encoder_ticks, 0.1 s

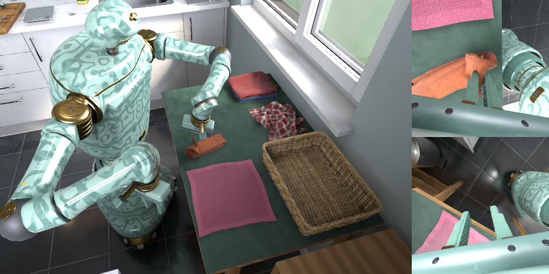R joints 88 79 -60 127 -131 127 101, 413 -356 134, 1 0 -100, -99 16 -1, 36. L joints 100 11 -89 101 132 -106 46, 408 -29 62, -23 -5 -97, -95 -21 23, 8. Torso joints 194. Base. Camera 689 -684 840, -23 65 -72, 95 31 -2
3046,2947,1364,3494,558,3496,3202,36,3186,2169,1035,3194,3547,836,2572,8,194,0,0,2048

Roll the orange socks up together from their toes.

3046,2947,1364,3494,558,3496,3202,36,3155,2209,1063,3077,3693,827,2499,6,194,0,0,2048
